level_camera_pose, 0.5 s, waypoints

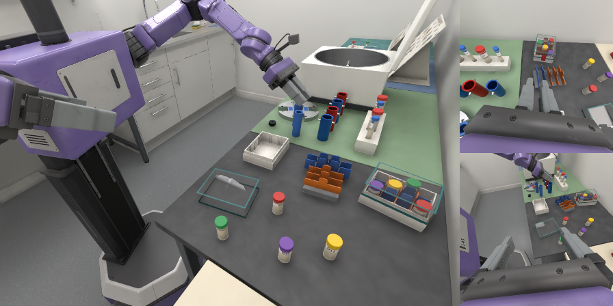R -220 145 304, 55 57 61, 77 -6 -63, 94. L 192 279 605, 61 62 -50, -68 7 -73, 16. Camera 482, -4 61 79, 100 6 0
R445536326555557561577494437094 L548570401561562450432507427016

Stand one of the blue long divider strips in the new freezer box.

R445536326554557562578494437094 L567591382567565464453500412016
